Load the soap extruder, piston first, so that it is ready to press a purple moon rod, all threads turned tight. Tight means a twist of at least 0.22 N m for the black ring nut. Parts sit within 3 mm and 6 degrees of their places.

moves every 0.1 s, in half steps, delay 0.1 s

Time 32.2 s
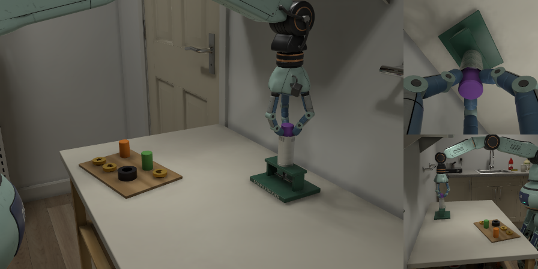C519 R549574477503600501415501553025t500480646i518510646m482510646e475487435

R500500500500504500500t500499500i501501500m499501500
R500500500500502500500t500497500i503502500m497502500
R498498500500498500500t500495500i504502500m496502500
R492486502500496500500t500488500i509505500m490505500
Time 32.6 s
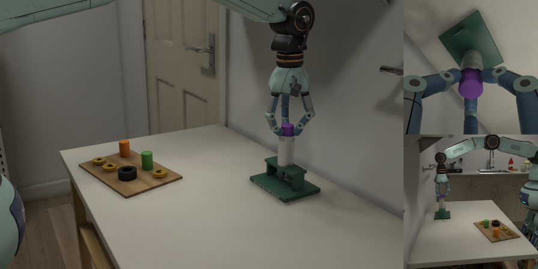C519 R549574477503600501416501555030t500477646i520511646m480512646e475487435

R480476503t500490500m492504500
R454482508t500494500
R425496513
R403512517
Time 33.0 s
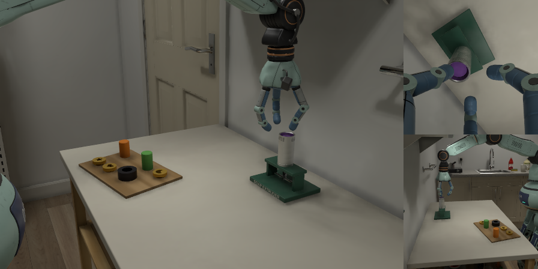C519 R540571479503600501415502553049t500467646i528516646m471516646e470474436

R391528518500500502500
R387538518
R385544520498500504500
R387548520
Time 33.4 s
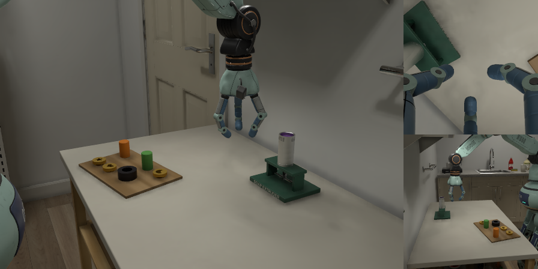C519 R515578483502600501415501553050t500467646i528516646m471516646e460463440

R389552518
R389554518500500502500
R393552518500500504500
R403550517
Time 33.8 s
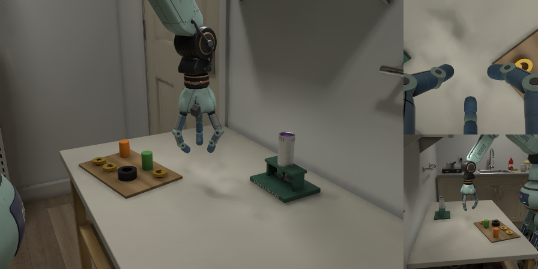C519 R494588486501600501415501553050t500467646i528516646m471516646e454460444

R413546515
R430540512
R444532510
R460524507
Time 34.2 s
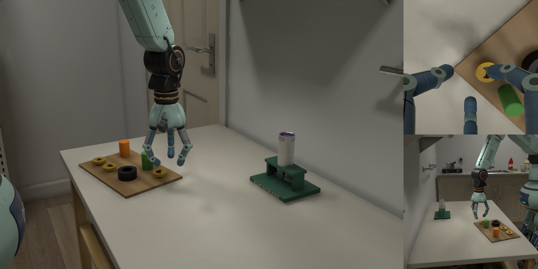C519 R475599490500600500415500553050t500467646i528516646m471516646e447462452

R474516503
R486508502
hold
hold
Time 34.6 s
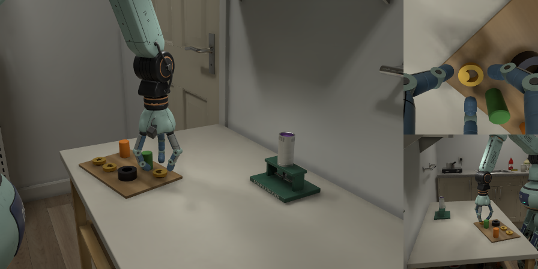C519 R471601490500600500415500553050t500467646i528516646m471516646e446463454

R502500500
hold
R500504500
R500508502
R500510502
R498510500
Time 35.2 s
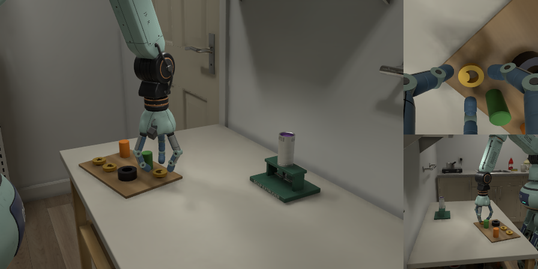C519 R471602490500600500415500553050t500467646i528516646m471516646e446464454

R498510500
R500510500
R500512500
R500510498
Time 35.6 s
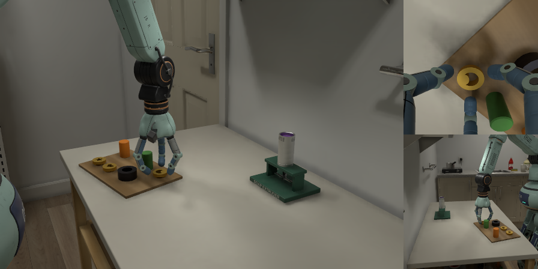C519 R471604490500600500415500553050t500467646i528516646m471516646e447466455

R500510500
R500508500
R500506500
R500502500
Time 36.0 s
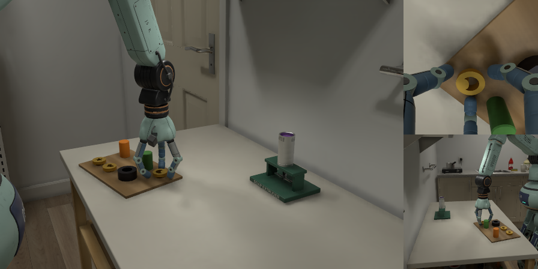C519 R471606490500600500415500553050t500467646i528516646m471516646e447467456

hold
hold
Rt500512500i491495500m510495500
hold
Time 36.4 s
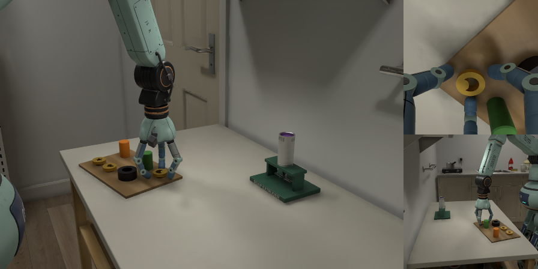C519 R471606490500600500415500553049t500467646i528516646m471516646e447467456

Rt500510500i491495500m510495500
Rt500502499i497498499m503498499
Rt500506496i491495495m509494495
Rt500511494i485492492m515491492
R504492500
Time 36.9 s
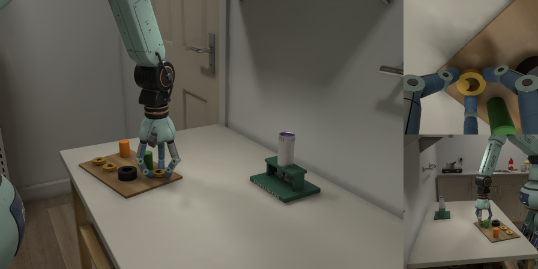C519 R471606490500600500415500553033t500476646i521512646m478512646e447467456

R512478498
R528462495
R550450492
R574442489498498500500
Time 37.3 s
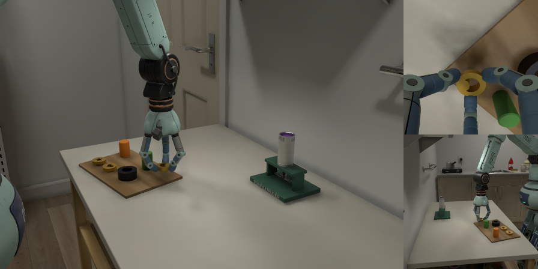C519 R476600490500600501415500553032t500477646i521512645m479512646e448465454

R593436483498494500500
R603438482500494500500
R609440482500494500500
R613442482
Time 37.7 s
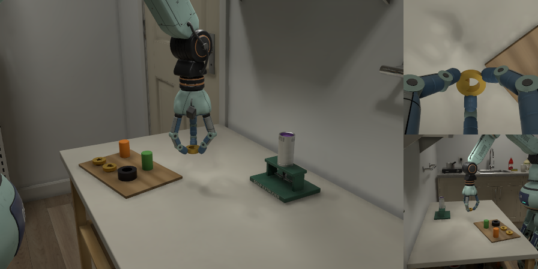C519 R496587486500600500414500550032t500477646i521512645m479512646e453461446

R613446480500496500500
R613450480500494498500
R613454482500494498500
R609458482500494500500
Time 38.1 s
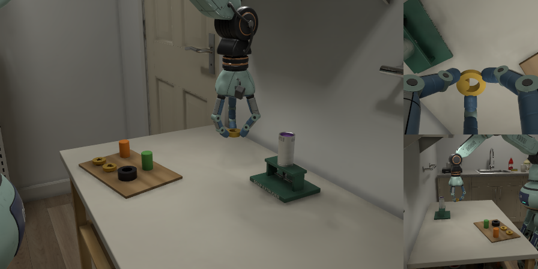C519 R521575482500600500412500547032t500477646i521512645m479512646e462464439

R603466482
R589476485500498498500
R574484489
R554496492
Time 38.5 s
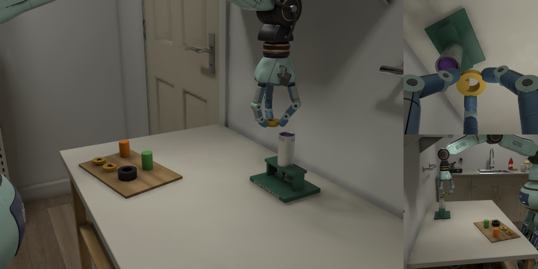C519 R542568478499600500410499544032t500477646i521512645m479512646e471477436

R536506495
R518510499
hold
R502500500
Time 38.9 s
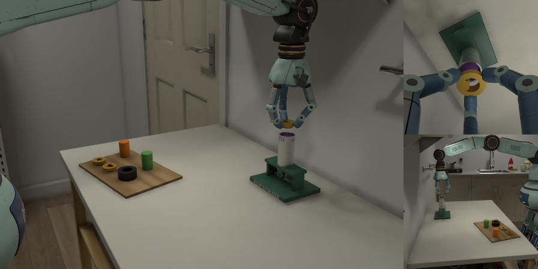C519 R549570477500600500410500544032t500477646i521512645m479512646e475488435

hold
R500500500
R500502500
R500508500502500500500
R502512498504500500500
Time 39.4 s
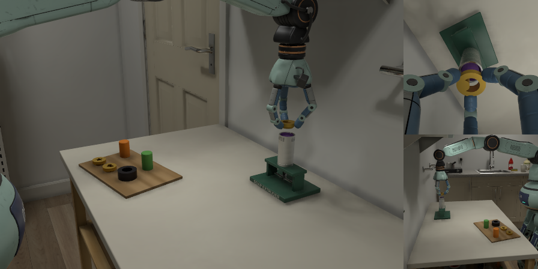C519 R549570477500600500410500544032t500477646i521512645m479512646e475489435

R502514498
R500512500502500500500
R500510500
R500508500
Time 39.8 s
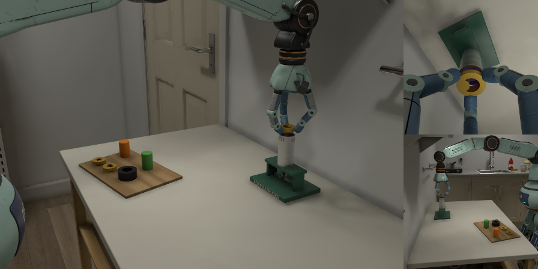C519 R549573477500600502410499544032t500477646i521512645m479512646e476489435

R500508500
R500510500
R500510500
R500506500
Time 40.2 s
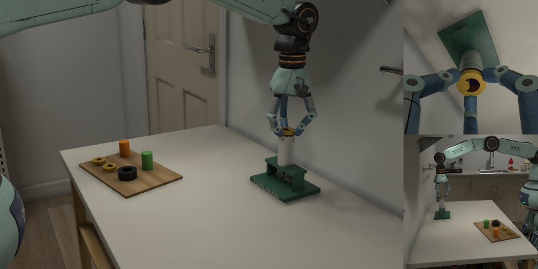C519 R550575477500600502410499544032t500477646i521512645m479512646e476490435

R500502500
hold
Rt500509496i487492494m515491492
hold
Rt500505498i493496497m508496496
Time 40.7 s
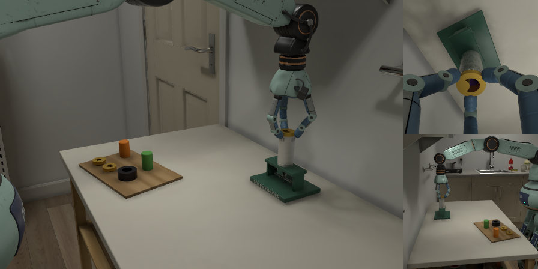C519 R550575477500600502410499544032t500477646i521512645m479512646e476490435

R500502500500504500500t500501500i500501500m500500501
Rt500498500i501502500m498502500
R500502500500498500500t500496500i503502500m496502500
R498494500t500489500i509505500m491505500
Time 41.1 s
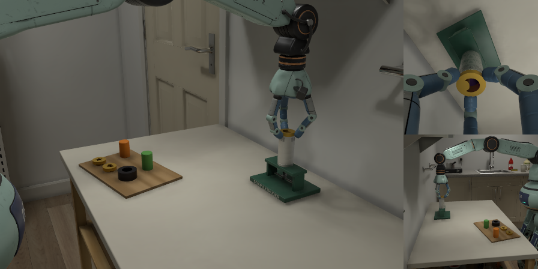C519 R549575477500600502411499546035t500475646i522513646m477513646e476490435

R496478498t500487501i512507501m489507501
R482464495i509505501m492505501
R456460496
R426472499500498500500
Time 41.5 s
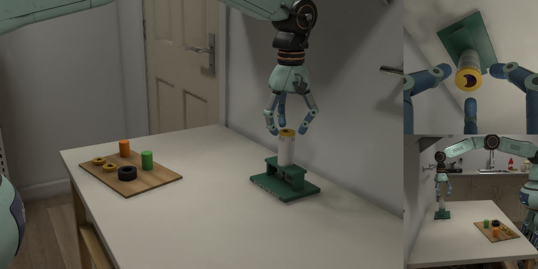C519 R547570476500600503410499545060t500462647i533519646m467519647e473479434

R400492502498494500500
R388510506498492500500
R384522508498494500500
R384530510498494502500
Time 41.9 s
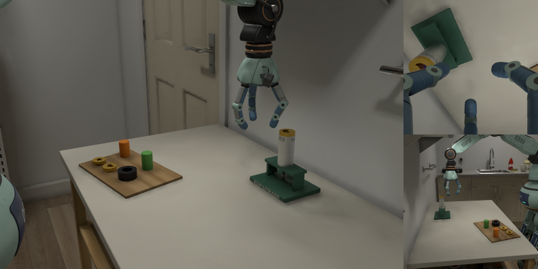C519 R528569477501600502409500541061t500461647i533519646m467519647e464463434

R384536510498494502500
R386540512498494502500
R388540512498492502500
R387542514
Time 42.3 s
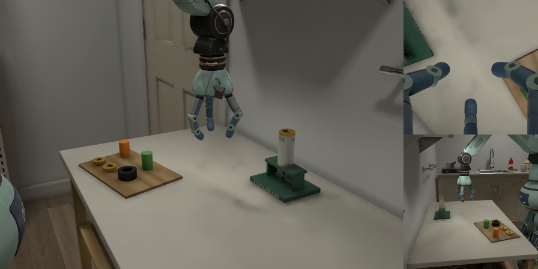C519 R502576479501600501407500537061t500461647i533519646m467519647e454454438

R389544514
R389546516500498502500
R391548516
R397546516
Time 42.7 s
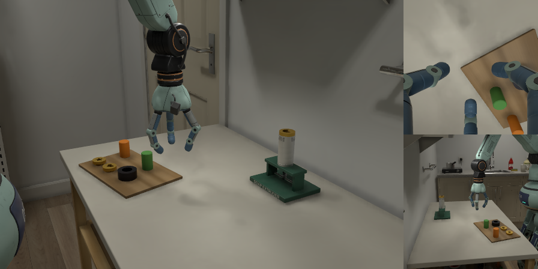C519 R478586482500600500406500535061t500461647i533519646m467519647e446452444

R409540517
R423536515
R437530516
R453522514
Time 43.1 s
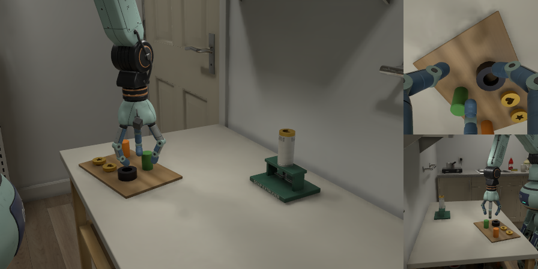C519 R458595486500600500406500534061t500461647i533519646m467519647e439455452

R472514513
R484508509
hold
R498500500
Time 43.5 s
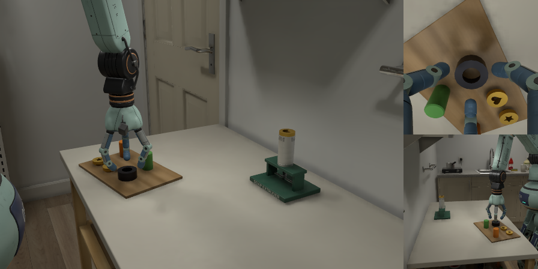C519 R450599489500600500406500534061t500461647i533519646m467519647e435457456

hold
hold
R500502500
R500506500
R502510498
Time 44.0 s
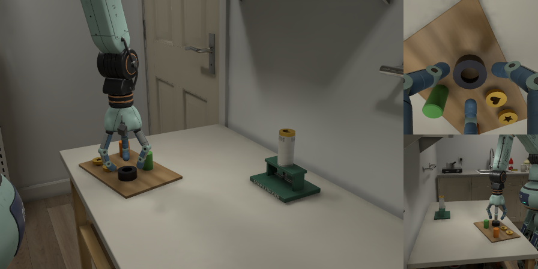C519 R450599489500600500406500534061t500461647i533519646m467519647e435457456

R502510498
R500510500
R500510500
R500510500
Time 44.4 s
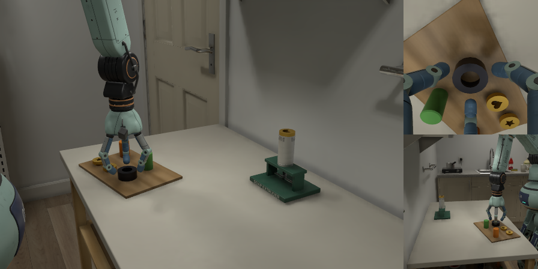C519 R450602488500600500406500534061t500461647i533519646m467519647e436459458

R500510500
R500510500
R500510500
R500508500
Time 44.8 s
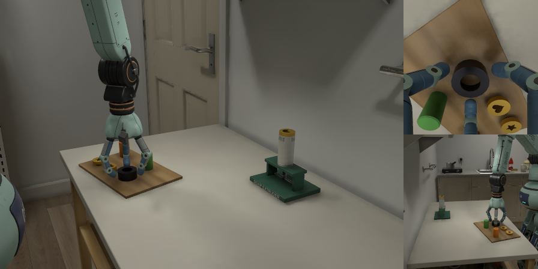C519 R450603488500600500406500534061t500461647i533519646m467519647e437460458

R500508500
R500508500
hold
hold
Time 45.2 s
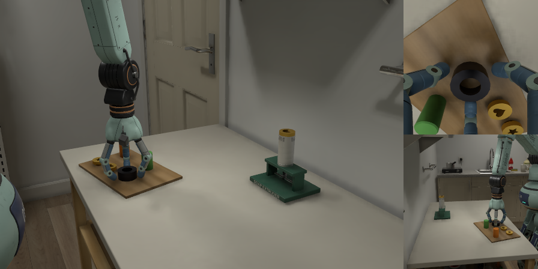C519 R450605489500600500406500534061t500461647i533519646m467519647e437462459

hold
Rt500512500i490495500m510494500
Rt500506499i493496499m508496498
Rt500504500i497498500m504498500
Ri499499500m501500500
Rt500511497i488494496m512493496
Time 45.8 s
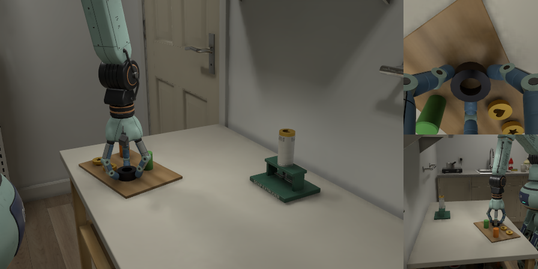C519 R450605489500600500406500534049t500468647i528516646m472516647e437462459

Rt500520493i477487490m523487489
Rt500525489i470483484m530483483
Rt500523490m529483484
R500496492
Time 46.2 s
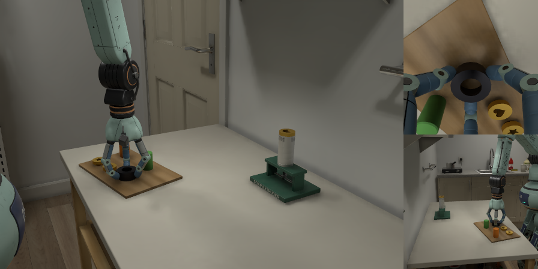C519 R450605489500600500406500534043t500471646i526515646m474515646e437462459

R501488480
R507476464
R518462451
R540450451498498500500
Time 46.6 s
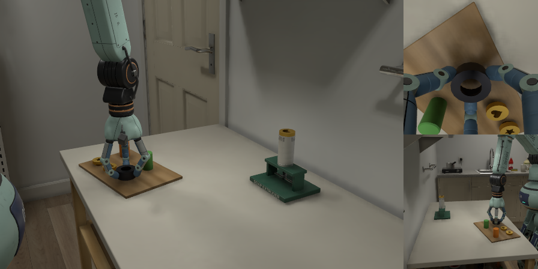C519 R451603484500600500406500534043t500471646i526515646m474515646e438459456

R567440464498492500500
R589438485500482500500
R600442506500472500500
R603448520498466500500
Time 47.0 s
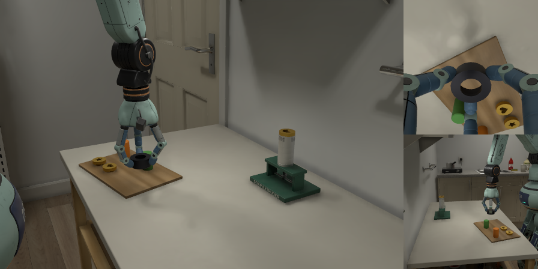C519 R464590477500600500404500528043t500471646i526515646m474515646e442450445

R605454526498464498500
R607458530500464498500
R607460532500464500500
R609462532500464500500m529485484
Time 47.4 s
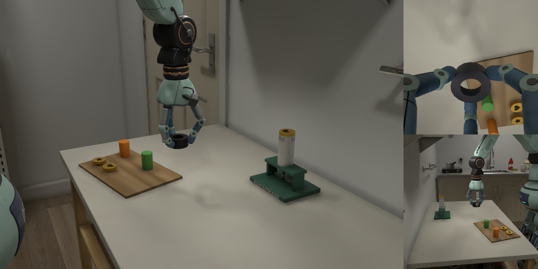C519 R487580482500600500400500501043t500471646i526515646m474515646e448451441

R611466530500464498500
R613468526500470498500
R613470520500480498500
R614472512500490498500
